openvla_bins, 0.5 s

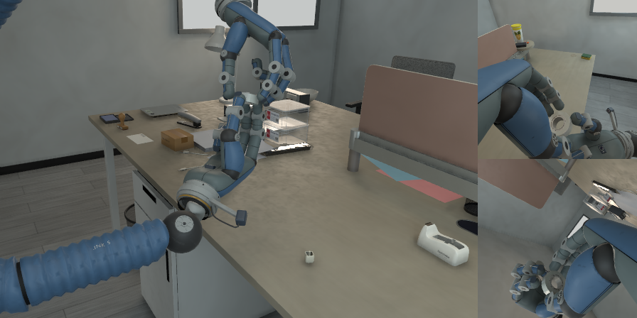R 14 -116 949, 18 -98 1, 36 8 93, 45, tips 26 39 198, 43 110 200, 11 109 199, -19 68 91. L 20 -152 952, -20 98 -7, -91 -16 38, 60, tips 26 -32 198, 42 -118 200, 11 -118 200, -19 -65 107. Camera 625, 2 -93 -37

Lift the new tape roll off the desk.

122 137 104 128 128 128 50 128 128 128 128 128 128 128 128 128 128 128 128 140 97 126 133 129 125 85 128 123 128 128 132 128 128 132 128 128 128 128
